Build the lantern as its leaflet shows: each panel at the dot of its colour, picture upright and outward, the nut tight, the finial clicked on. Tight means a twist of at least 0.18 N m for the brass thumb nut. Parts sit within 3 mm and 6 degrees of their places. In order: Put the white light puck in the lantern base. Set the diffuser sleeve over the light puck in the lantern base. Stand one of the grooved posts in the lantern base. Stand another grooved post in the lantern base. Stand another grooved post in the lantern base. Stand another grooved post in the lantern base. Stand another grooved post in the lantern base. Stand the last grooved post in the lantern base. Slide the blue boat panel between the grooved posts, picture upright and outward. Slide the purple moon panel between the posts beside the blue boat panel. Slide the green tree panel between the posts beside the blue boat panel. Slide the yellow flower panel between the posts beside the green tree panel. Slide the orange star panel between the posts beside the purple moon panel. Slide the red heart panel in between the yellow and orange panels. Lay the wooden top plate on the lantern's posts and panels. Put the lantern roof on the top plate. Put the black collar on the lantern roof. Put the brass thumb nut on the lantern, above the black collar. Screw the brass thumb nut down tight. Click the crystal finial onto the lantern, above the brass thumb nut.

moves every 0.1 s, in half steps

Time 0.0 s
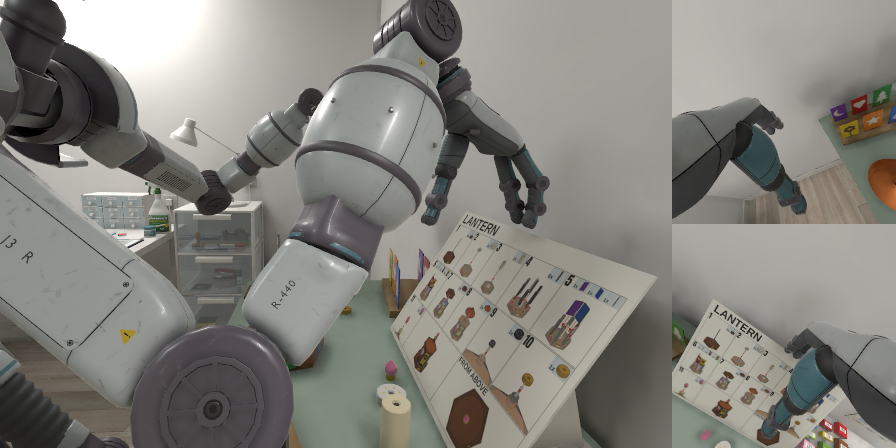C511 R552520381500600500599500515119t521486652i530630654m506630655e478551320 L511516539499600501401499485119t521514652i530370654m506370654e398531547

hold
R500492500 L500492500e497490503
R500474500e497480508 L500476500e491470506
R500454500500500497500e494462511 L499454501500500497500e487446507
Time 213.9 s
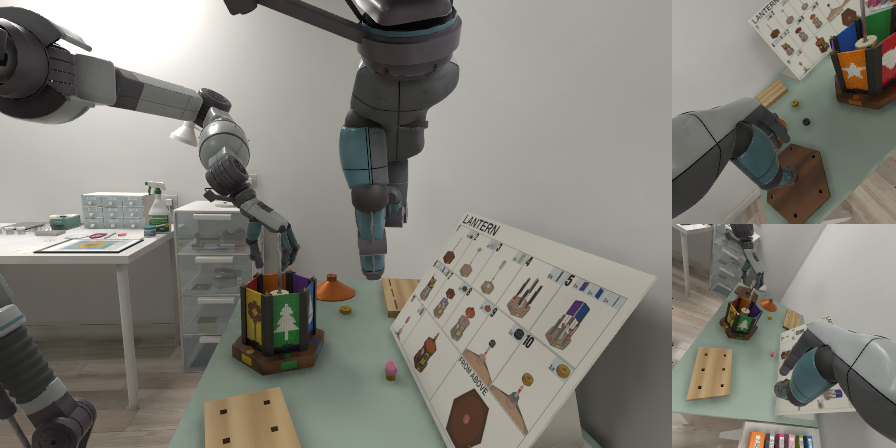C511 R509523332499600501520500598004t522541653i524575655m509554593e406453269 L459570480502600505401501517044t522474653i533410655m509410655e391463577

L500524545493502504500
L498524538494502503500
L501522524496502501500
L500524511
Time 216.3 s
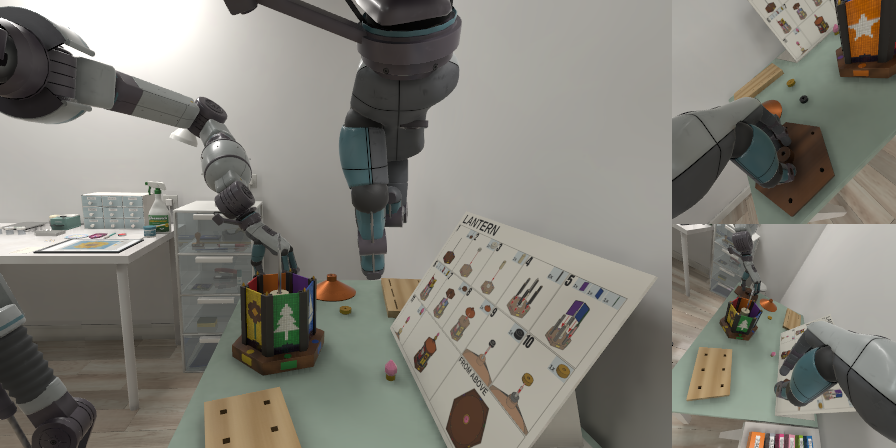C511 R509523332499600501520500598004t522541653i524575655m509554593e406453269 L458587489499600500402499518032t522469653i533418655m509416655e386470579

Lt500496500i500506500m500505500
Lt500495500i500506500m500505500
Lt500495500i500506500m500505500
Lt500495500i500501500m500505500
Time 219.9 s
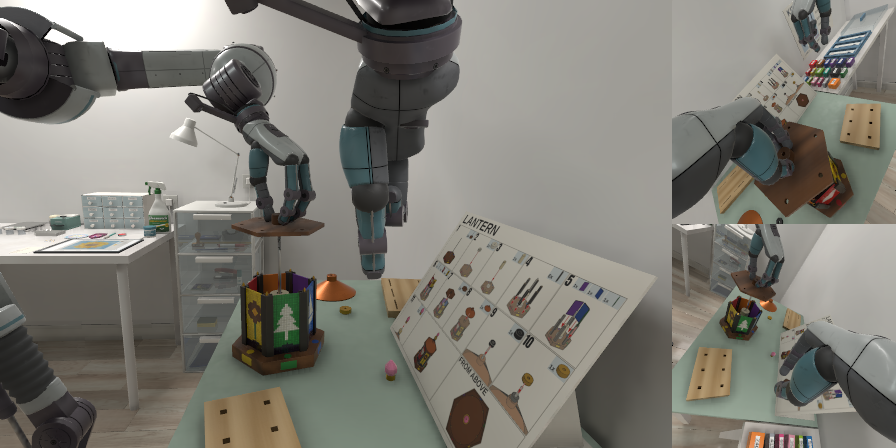C511 R509523333499600501520500598004t522541653i524575655m509554593e406453269 L475527414499600500409499542017t521463653i534425655m509425654e432436534

hold
L500502500499492499500
L501504501500484497500
L500508500500488497500
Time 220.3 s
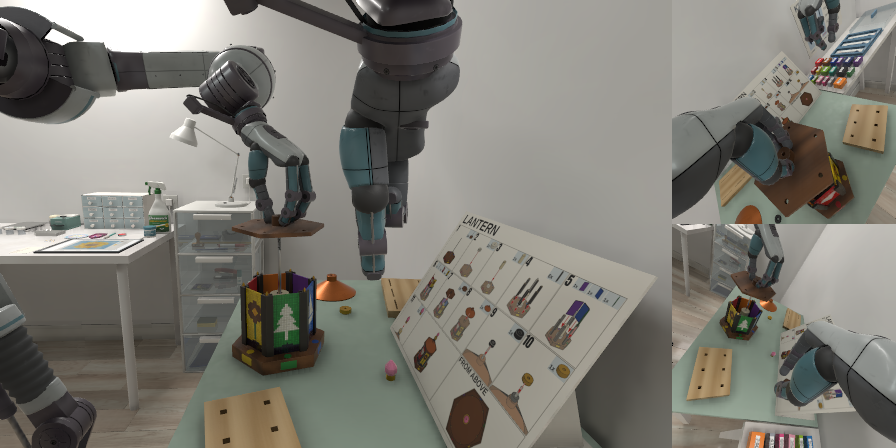C511 R509524332499600501520500598004t522541653i524575655m509554593e406453269 L475528414501600500407501536017t521463653i534425655m509425654e433437533

L500508500
hold
hold
hold
L499500499500498500500
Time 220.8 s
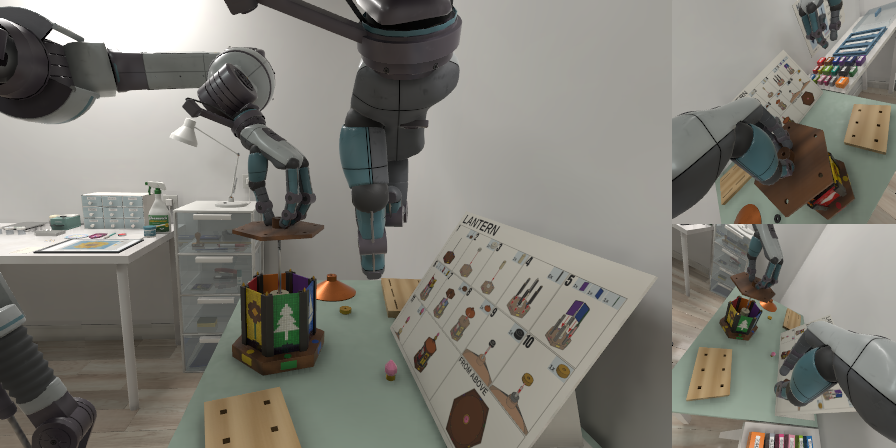C511 R509523333499600501520500598004t522541653i524575655m509554593e406453269 L475528414501600500407501536017t521463653i534425655m509425654e433439533

L499502499499496501500
L499504499
L500508500
L500512500
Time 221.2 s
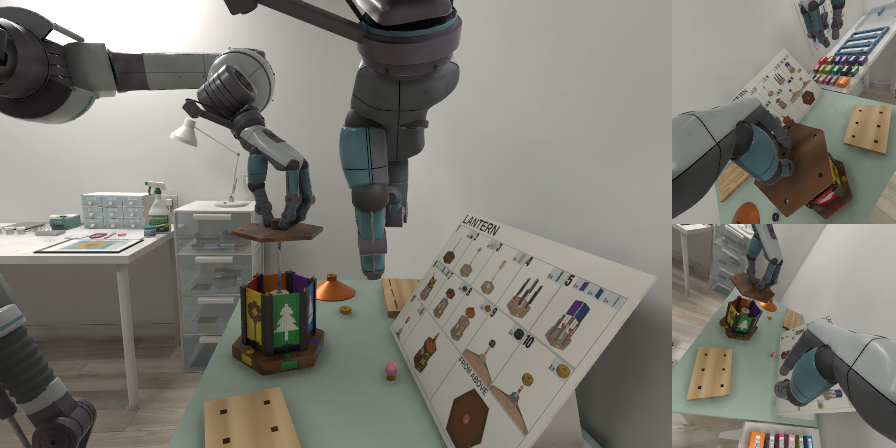C511 R509523332499600501520500598004t522541653i524575655m509554593e406453269 L475529414501600499406501534017t521463653i534425655m509425654e434440533

L500514500
L500510500
hold
Lt506477493
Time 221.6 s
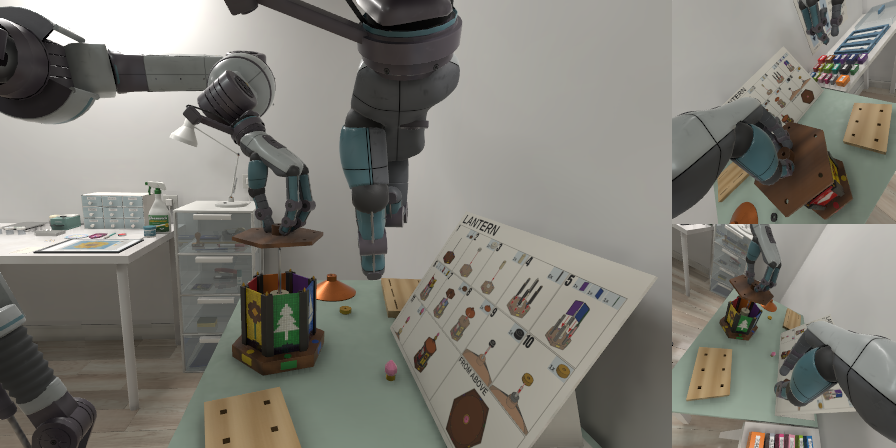C511 R509523333499600501520500598004t522541653i524575655m509554593e406453269 L475532414501600499406501534017t521463653i534425655m509425654e434441533

hold
hold
hold
L500522500501502501500e504506496
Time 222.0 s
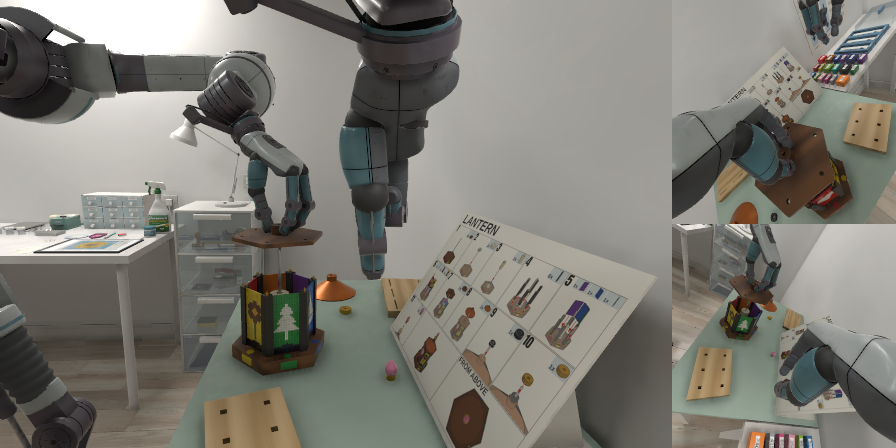C511 R509523332499600501520500598004t522541653i524575655m509554593e406453269 L475532414501600499406501534017t522463653i534425655m509426654e434441533

L500548500e507522493
L500568500e510540490
L503568500e509544492
L500566500e507546493
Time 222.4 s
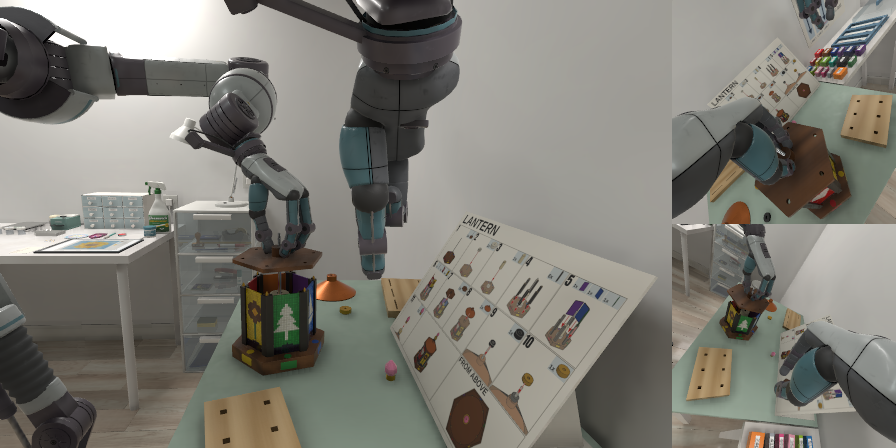C511 R509524332499600501520500598004t522541653i524575655m509554593e406453269 L475544414500600500406500535017t523463653i534425655m509426654e436448531

L500554500e504538496
L500540500e503528497
L500526500e501518499
L500512500t503477493i498515495m500507497
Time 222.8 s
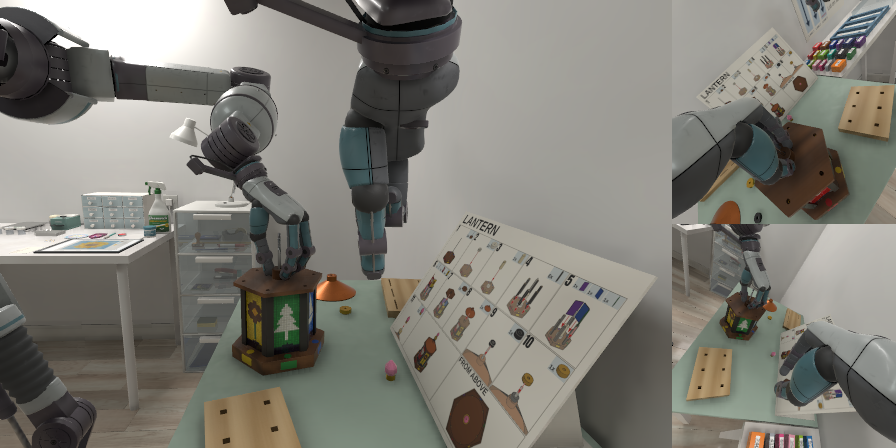C511 R509523333499600501520500598004t522541653i524575655m509554593e406453269 L475553414500600500406500535017t523463653i534425655m509426654e436454530

hold
hold
hold
L500504500t502482495i497511496m500506498
Lt501494499i499504499m500502499
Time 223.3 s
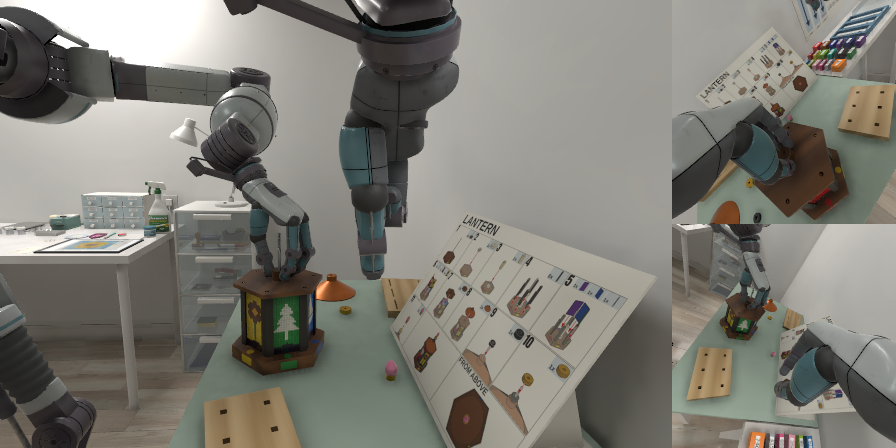C511 R509523333499600501520500598004t522541653i524575655m509554593e406453269 L475553414500600500406500535018t522463653i534425655m509426654e436454530

Lt500501500i500499500m500499500
hold
Lt500501500i500499500m500499500
Li500499500m500499500
Lt500503500i500497500m500497500
Lt500507500i500491500m500491500
Lt500512500i500487499m500486500
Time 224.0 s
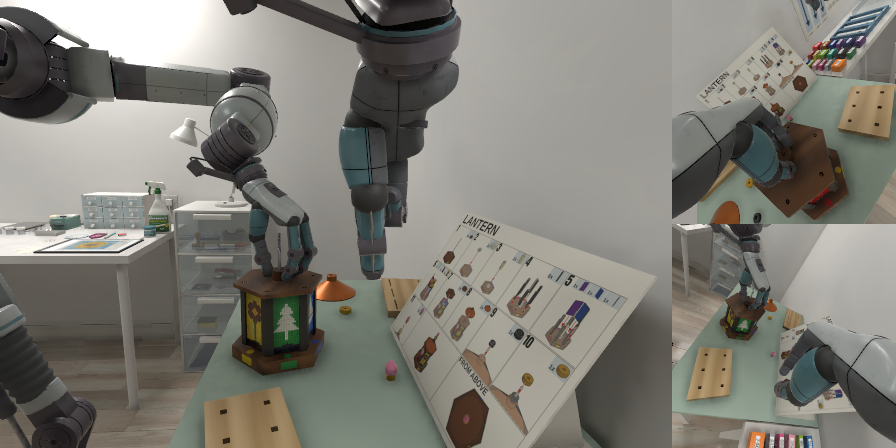C511 R509523333499600501520500598004t522541653i524575655m509554593e406453269 L475553414500600500406500535029t522467653i534418655m509418654e436454530

Lt499515500i499484499
Lt499514500i499490499m500495500
L499502501t499511500i499498500
L499498501i500503500
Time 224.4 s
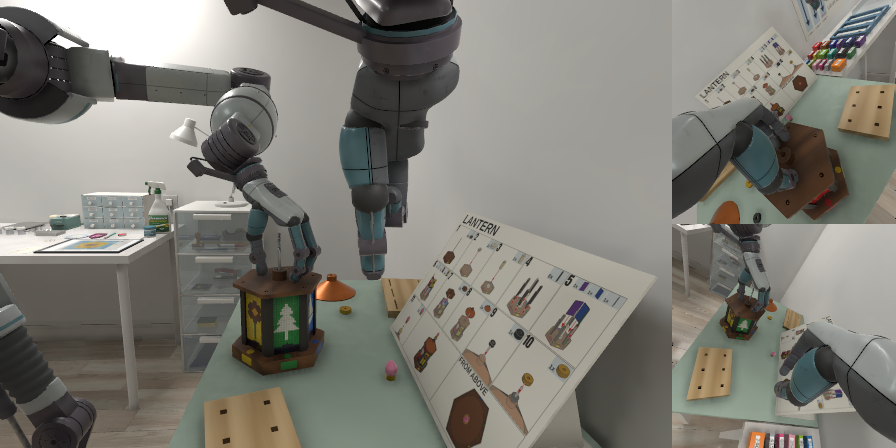C511 R509523332499600501520500598004t522541653i524575655m509554593e406453269 L475553414500600500406500535051t521480653i534406654m509410654e436454530

L499476501i500503501
L500452500t500498501i500502501
L500434500t500493500e494452506
L499432504t500492500e491448508
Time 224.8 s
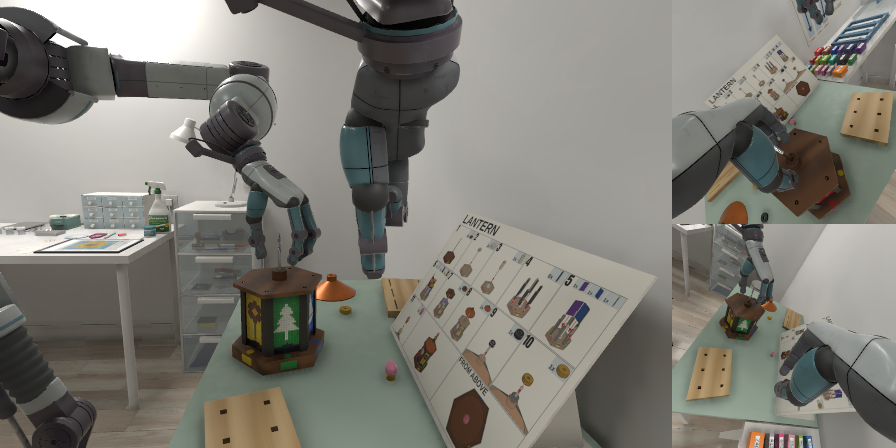C511 R509523333499600501520500598004t522541653i524575655m509554593e406453269 L475543414500600500406500535049t521479653i533410655m509410654e436449531

L504432518500502500500t500494500e483448522
L511442537
L519476565
L526512589500504500500e453502569
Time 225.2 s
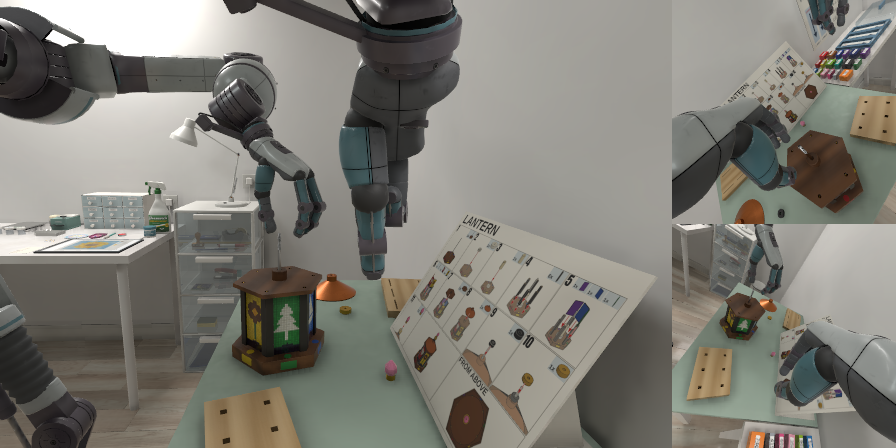C511 R509523332499600501520499598004t522541653i524575655m509554593e406453269 L478534424500600500407500536044t521475653i533410655m509410654e430441539

L529540601500504503500e451514567
L532546601e451518565
L530548599500502500500e451522559
L529550598500504500500e453520555
